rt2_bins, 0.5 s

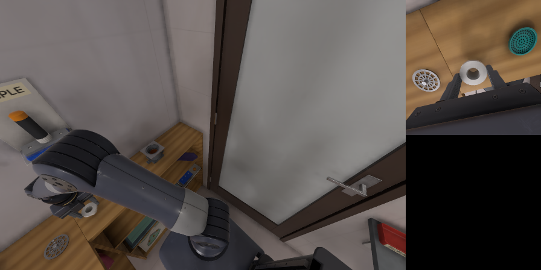R 494 308 57, 0 0 -100, 14 -99 0, 57. Base. Camera -1 97 700, 50 -51 -70, -71 -70 0

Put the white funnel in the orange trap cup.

0 128 128 134 128 128 128 142 128 128 128
